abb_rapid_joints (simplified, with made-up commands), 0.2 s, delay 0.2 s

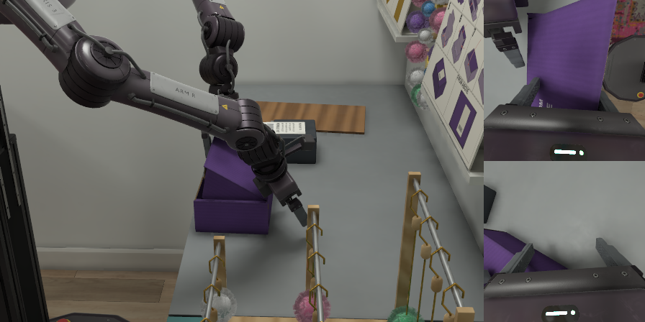R joints 45 17 -71 47 -35 -7 69, 593 -43 60, 30 45 -84, 49 -83 -27, 110. L joints 64 28 -104 87 -43 -20 48, 460 39 108, 16 -26 -95, -99 -1 -16, 86. Torso joints 907. Base. Camera 634 -1277 767, -10 89 -44, 99 11 -2
T_ROB_R: MoveAbsJ [45.0,17.1,-71.3,47.3,-35.1,-6.9,69.4], v10, fine, tool0;
T_ROB_R: g_MoveTo 109.7;
T_ROB_L: MoveAbsJ [63.9,28.5,-103.8,86.7,-43.1,-19.6,48.4], v10, fine, tool0;
T_ROB_L: g_MoveTo 85.8;
Set_torso [907.0];
Set_base [0.0,0.0,0.0];

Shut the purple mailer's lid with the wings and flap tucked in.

T_ROB_R: MoveAbsJ [45.1,17.1,-71.3,47.1,-35.2,-6.8,69.4], v10, fine, tool0;
T_ROB_R: g_MoveTo 109.3;
T_ROB_L: MoveAbsJ [63.6,26.7,-102.6,82.8,-47.3,-13.9,49.6], v80, fine, tool0;
T_ROB_L: g_MoveTo 98.5;
Set_base [0.0,-0.1,0.0];
